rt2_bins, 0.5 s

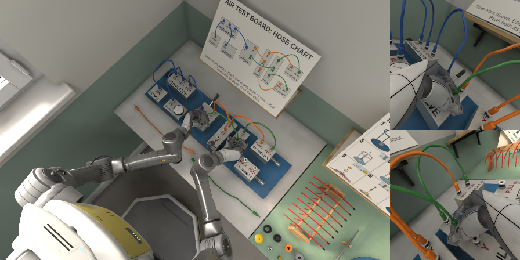R 676 -83 790, 76 33 -56, 36 -93 -6, 2, tips 18 39 121, 20 66 124, 7 48 68, -11 46 60. L 672 84 800, 65 -56 -51, -63 -78 5, 2, tips 18 -39 121, 19 -66 123, 7 -49 68, -11 -47 60. Base. Camera 329 -218 2036, 20 24 -95, 61 -79 -7

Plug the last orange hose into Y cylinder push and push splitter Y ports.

0 97 114 151 107 136 138 230 127 122 129 127 132 128 128 127 136 128 126 135 92 146 153 155 142 127 227 127 134 129 127 124 128 128 129 137 128 130 136 128 128 128
